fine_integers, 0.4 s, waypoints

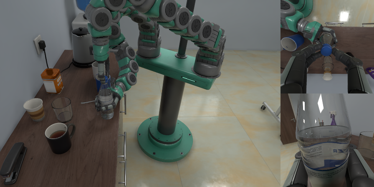R 746 -57 88, 99 12 0, 12 -99 0, 0, tips 0 -10 144, 12 5 144, -12 5 144. L 703 -61 218, 1 0 -100, 84 55 0, 21, tips 0 19 145, 12 -20 146, -12 -19 146. Camera 1179 397 635, -68 -40 -61, -53 85 4
74573,-5706,8805,-21649,-1268,-21601,0,0,-1030,14365,1151,520,14434,-1152,544,14433,70266,-6057,21793,14887,27593,19,2135,0,1907,14495,1151,-1959,14627,-1152,-1919,14564

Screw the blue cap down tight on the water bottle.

74582,-5657,8905,-21650,-1268,-21601,0,0,-535,14196,1151,198,14339,-1152,281,14349,70275,-6008,21793,13793,28157,22,636,0,-348,13500,1151,-144,13927,-1151,-314,13997
